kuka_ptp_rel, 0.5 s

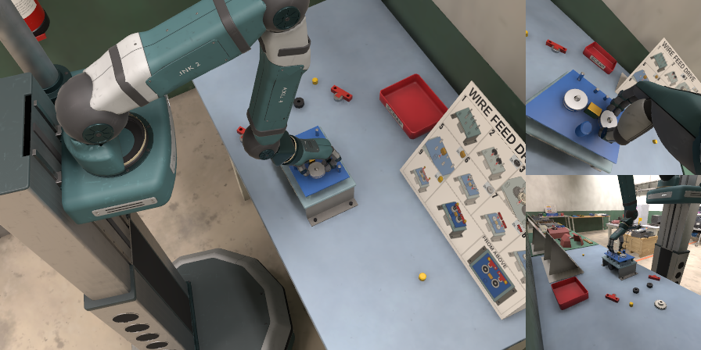R joints -7 66 131 -55 0, 425 63 967, 0 0 -100, 99 13 0, 33, tips 15 22 124, 24 70 125, 6 71 125. Torso joints 937. Base. Camera 315 -617 2138, -1 51 -86, 98 -18 -12

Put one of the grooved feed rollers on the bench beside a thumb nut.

PTP_REL {A1 -3.83, A2 -7.77, A3 2.99, A4 5.01, A5 0.04}
GRIP(18.4)
SET_thumb({thumb_x -0.3, thumb_y 3.1, thumb_z -1.8})
SET_middle({middle_x 0.1, middle_y -1.2, middle_z -0.2})
